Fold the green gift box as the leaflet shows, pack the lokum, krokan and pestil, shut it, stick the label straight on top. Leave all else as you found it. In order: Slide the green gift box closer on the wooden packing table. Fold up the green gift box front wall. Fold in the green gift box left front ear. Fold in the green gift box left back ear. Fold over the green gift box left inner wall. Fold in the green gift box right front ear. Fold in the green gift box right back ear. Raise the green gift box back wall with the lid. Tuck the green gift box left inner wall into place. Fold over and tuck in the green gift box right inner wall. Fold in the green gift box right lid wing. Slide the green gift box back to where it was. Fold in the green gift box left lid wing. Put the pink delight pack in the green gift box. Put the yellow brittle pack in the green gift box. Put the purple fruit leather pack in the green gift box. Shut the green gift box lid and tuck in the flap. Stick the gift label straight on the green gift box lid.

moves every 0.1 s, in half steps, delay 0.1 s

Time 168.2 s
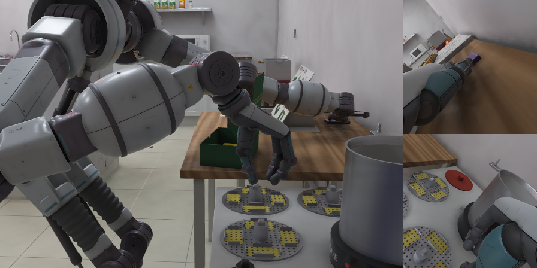C514 R531576453501600500597499524020t521537653i530578654m506579654e404555406 L657621706496595529483528406036t572372592i538322619m506310625e543550648

hold
hold
Li500503503m500503503
hold
Lm500503503
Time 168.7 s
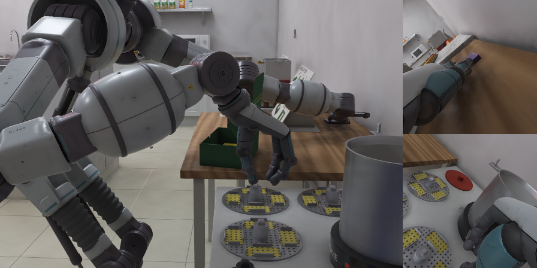C514 R531576453501600500597499524020t521537653i530578654m506579654e404555406 L657622706495595530483529406036t572372592i538322618m506310625e544548647

L498504499496500501500i499503503
L495502490495504503500m500503504
L488502479492510504500i499503504
L478500464490520505500i500503504
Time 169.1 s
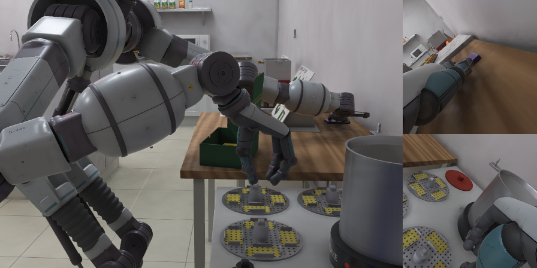C514 R531576453501600500597499524020t521537653i530578654m506579654e404555406 L656621705495595529481528406036t572372592i537323619m506310625e540553652

L467500452487528508500
L464500442486532510500
L463500438486534512500m501503503
L464502436486536512500
